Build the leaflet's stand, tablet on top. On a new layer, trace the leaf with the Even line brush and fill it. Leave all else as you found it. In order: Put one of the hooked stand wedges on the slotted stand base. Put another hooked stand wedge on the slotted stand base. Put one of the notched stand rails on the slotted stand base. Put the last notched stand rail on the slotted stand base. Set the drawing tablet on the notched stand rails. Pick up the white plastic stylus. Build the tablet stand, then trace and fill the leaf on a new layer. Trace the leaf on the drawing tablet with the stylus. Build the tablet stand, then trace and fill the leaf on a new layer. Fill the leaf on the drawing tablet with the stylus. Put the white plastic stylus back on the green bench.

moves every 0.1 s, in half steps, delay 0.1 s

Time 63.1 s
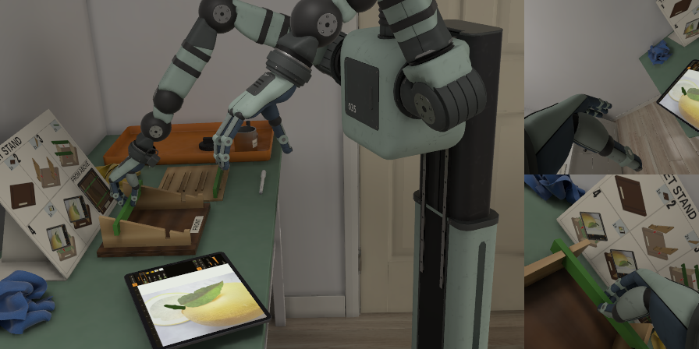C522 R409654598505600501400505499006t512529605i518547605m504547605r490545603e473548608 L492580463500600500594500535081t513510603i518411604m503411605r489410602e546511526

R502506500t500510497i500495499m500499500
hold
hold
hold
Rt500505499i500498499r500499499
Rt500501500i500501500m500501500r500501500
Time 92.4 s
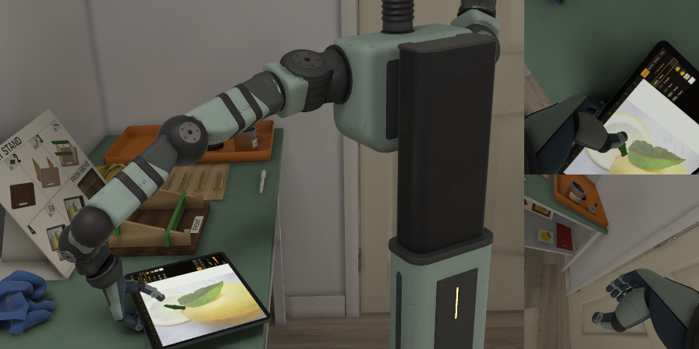C522 R610635709501600500443500582038t512514604i517565606m503564605r489565602e633527658 L440666502583545534542411517017t513476604i518445605m504448605r490447602e459591518

Lt500496500i500499500m500505500r500505500
Lt500496500m500505500r500505500
L504498499t500496500m500499500r500500499
Lt500496500
Lt500496500r500499499
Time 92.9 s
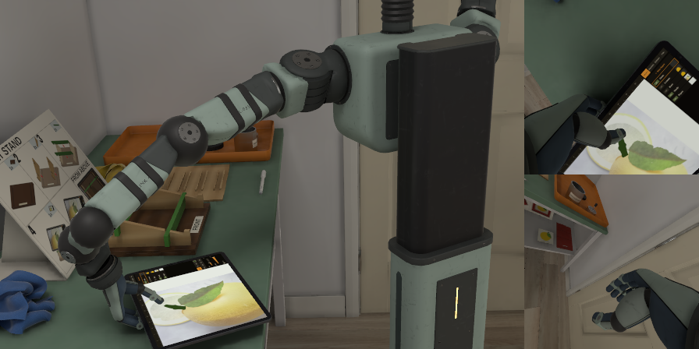C522 R610635709501600500443500582038t512514604i517565606m503564605r489565602e633527658 L440666502583545534542411517010t513471604i518445605m503451606r489450602e459591518

Lt500496500
hold
Lt500494498i500504499m500503499
Lt502485494i500509498m500505498r500502499
Lt503478489i499513496m500507497r500503499
L502496500500500502500i499509497r501504499
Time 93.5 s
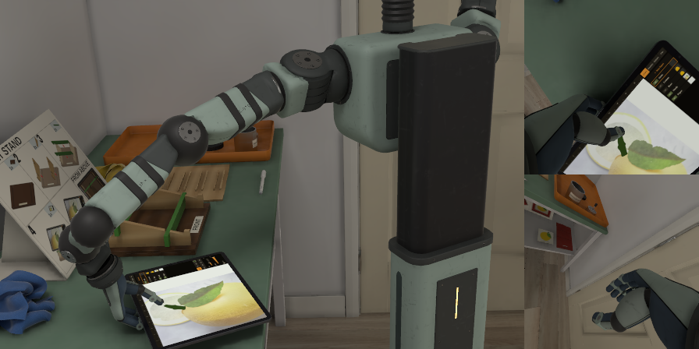C522 R610635709501600500443500582038t512514604i517565606m503564605r489565602e633527658 L440666502583545534542411517006t513467604i518448604m503450605r489449602e459591518

L504484501499500504500t502479490m500508497e477472525
L509468502498500509500i500507498
L511448504495500515500
L515434505491500518500t503481491m501509496r500505498
L522428508490500520500
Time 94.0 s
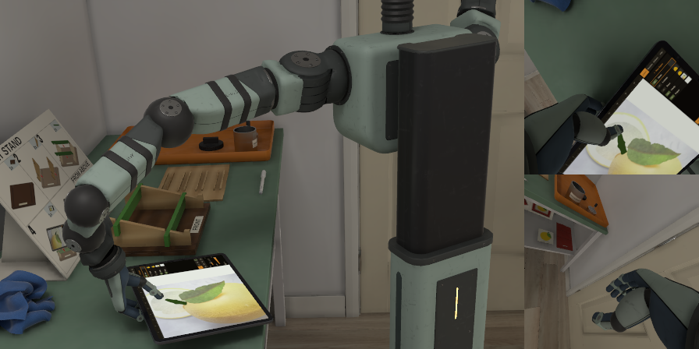C522 R610635708501600500443500582038t512514604i517565606m503564605r489565602e633527657 L441661503580550533547413518002t513464603i517449604m502450605r490449602e451583528

L529428510492498520500
L535432513491498518500e482446573
L544436513493498516500e491444563
L548438517493500516500e497448554
L553444520495500515500e501452547
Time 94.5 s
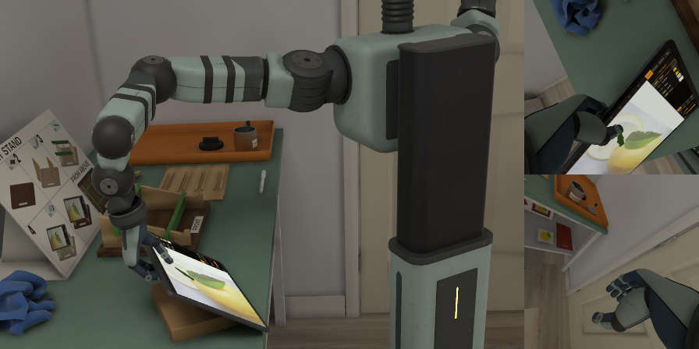C522 R610635709501600500443500582038t512514604i517565606m503564605r489565602e633527657 L448644506570566528561425525001t513464603i517450604m503451605r489450602e443569550

L557450521495500513500e506450540
L559450520494498511500e511448532
L548446517496498509500e514446528
L535438513497500507500e521440520
L522432506t501481491i500508497m501509496r500501500e526434515
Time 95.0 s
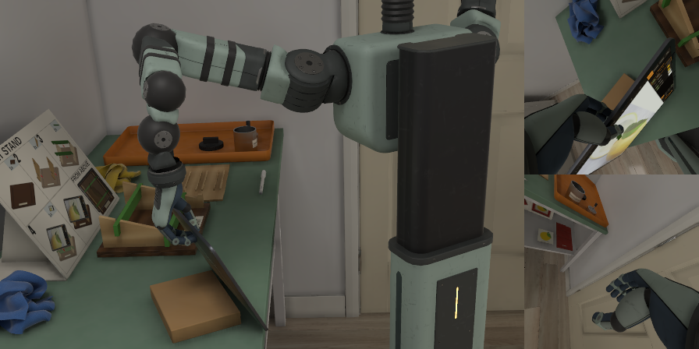C522 R610635709501600500443500582038t512514604i517565606m503564605r489565602e633527657 L461631511560576524570435529002t514465603i517450604m503451605r490452601e445555560

L508432500e531434510
L504444497e530442506
L502460498e525456503
L502478500t498481491e515476501
L502490498
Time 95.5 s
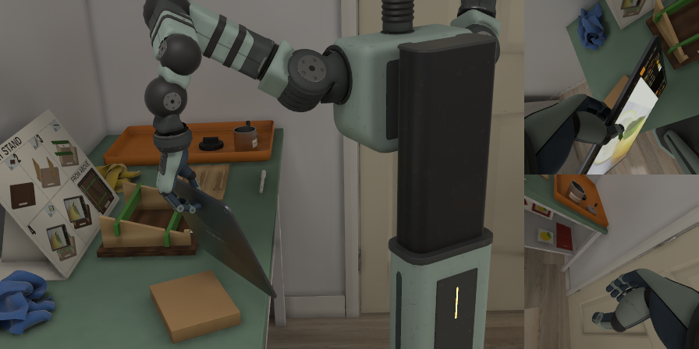C522 R610635709501600500443500582038t512514604i517565606m503564605r489565602e633527657 L463617512559577524571436529002t515465604i518450604m503451605r490453601e452540563

hold
hold
L502496500
hold
hold
